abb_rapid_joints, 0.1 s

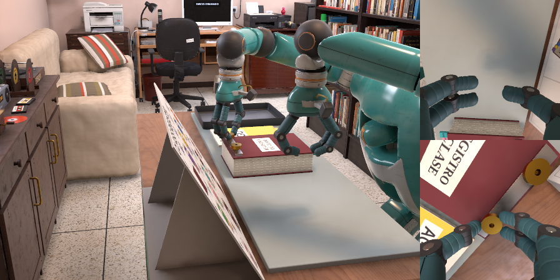R joints 131 49 -82 79 107 -94 24, 568 -75 95, 0 0 -100, 82 57 0, 23, tips 0 -20 144, 12 20 145, -12 21 145. L joints 129 78 -76 97 -70 103 45, 509 248 147, -1 0 -100, 100 -9 -1, 27, tips 0 23 129, 12 -21 130, -12 -21 130. Torso joints 358. Base. Camera 932 1011 488, -26 -90 -34, -96 27 0
T_ROB_R: MoveAbsJ [131.0,48.8,-81.7,78.7,106.7,-94.4,24.0], vmax, fine, tool0;
T_ROB_R: g_MoveTo 22.8;
T_ROB_R: Set_thumb [0.0,-19.8,144.3];
T_ROB_R: Set_index [11.5,19.6,145.5];
T_ROB_R: Set_middle [-11.5,20.7,145.4];
T_ROB_L: MoveAbsJ [129.5,77.8,-75.7,97.0,-69.8,102.7,45.3], vmax, fine, tool0;
T_ROB_L: g_MoveTo 27.5;
T_ROB_L: Set_thumb [0.0,23.1,129.5];
T_ROB_L: Set_index [11.5,-21.5,130.5];
T_ROB_L: Set_middle [-11.5,-21.5,130.5];
Set_torso [358.5];
Set_base [0.0,0.0,0.0];

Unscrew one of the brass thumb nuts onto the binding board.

T_ROB_R: MoveAbsJ [132.0,48.7,-83.3,78.7,107.6,-93.6,51.4], vmax, fine, tool0;
T_ROB_R: g_MoveTo 21.9;
T_ROB_R: Set_thumb [0.0,-19.2,144.1];
T_ROB_R: Set_index [11.5,18.7,145.2];
T_ROB_R: Set_middle [-11.5,20.8,145.4];
T_ROB_L: g_MoveTo 27.8;
T_ROB_L: Set_thumb [0.0,23.1,129.4];
T_ROB_L: Set_index [11.5,-22.3,130.7];
T_ROB_L: Set_middle [-11.5,-22.3,130.7];
